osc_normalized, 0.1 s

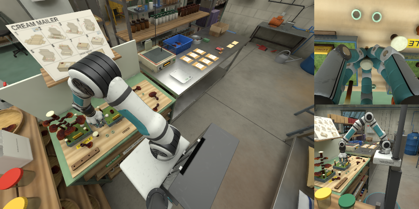R 535 158 125, 0 0 -100, 84 54 0, 9, tips 0 -14 146, 13 -4 147, 7 10 146, -6 9 148, -11 -3 147. Base. Camera -9 134 856, 39 -44 -81, -74 -67 0

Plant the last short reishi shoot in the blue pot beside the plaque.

[0.033, -0.091, -0.025, 0.011, 0.006, 0.015, 1.00, 0.000, 0.000, 0.000, 0.000, 0.000, 0.000, 0.000, 0.000, 0.000, 0.000, 0.000, 0.000, 0.000, 0.000, 0.000, 0.000, 0.000, 0.000]
